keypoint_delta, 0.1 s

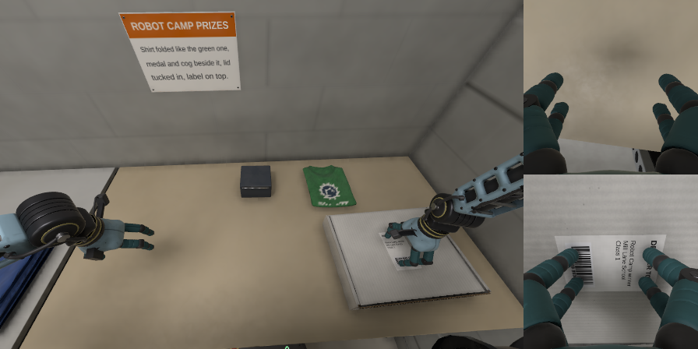R 417 600 235, 0 100 2, -9 -2 100, 66, tips 19 -41 131, 19 41 131, -19 41 131, -19 -41 131. L -349 513 210, -4 98 21, 98 0 21, 99, tips 19 58 131, 19 -57 132, -19 -58 131, -19 58 131. Base. Head -3 49. Camera 678, 0 75 66, 100 0 0

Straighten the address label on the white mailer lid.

R500498500499501496499500505t500500500i500500500m500501500r500498500 L501500501503500500495500498t500500500i500499500m500501499r500500500 B500500500
